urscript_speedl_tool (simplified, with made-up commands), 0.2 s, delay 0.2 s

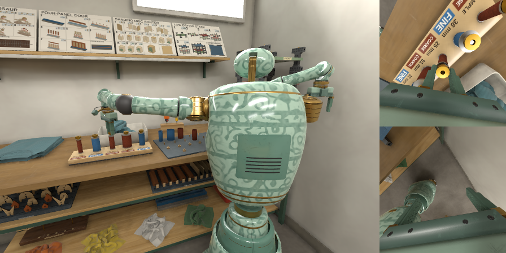R 704 178 1006, 0 100 0, 100 0 -7, 110. L -470 308 1037, 0 100 0, -76 0 65, 30. Base. Camera 445, 0 26 97, 100 1 0

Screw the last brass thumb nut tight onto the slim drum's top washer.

right: speedl(in_tool([0.000, 0.000, 0.000, 0.00, 0.00, 0.00]), a=5)
right: rq_move(0)
left: speedl(in_tool([0.000, -0.001, -0.002, 0.03, -0.02, 2.17]), a=5)
left: rq_move(208)
set_base([0.000, 0.000, 0.00])
